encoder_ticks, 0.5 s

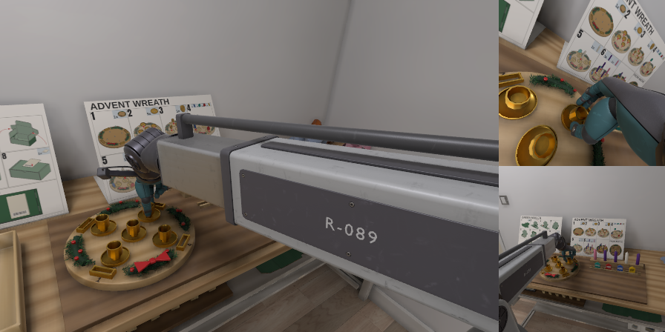R joints -14 78 142 -24 -48 41, 749 136 68, -1 -1 -100, 96 -27 -1, 35, tips 15 23 122, 24 73 123, 7 72 123, -9 31 78, -18 32 69. Torso joints 693. Base. Camera 126 280 493, 73 -53 -43, -54 -84 10
1885,2941,142,1778,1499,2512,35,15,23,122,24,73,123,7,72,123,-9,31,78,-18,32,69,693,0,0,2048

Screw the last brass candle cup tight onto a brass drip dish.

1996,2944,158,2353,1474,1503,34,15,23,122,24,72,123,7,72,123,-9,31,77,-18,32,71,693,0,0,2048
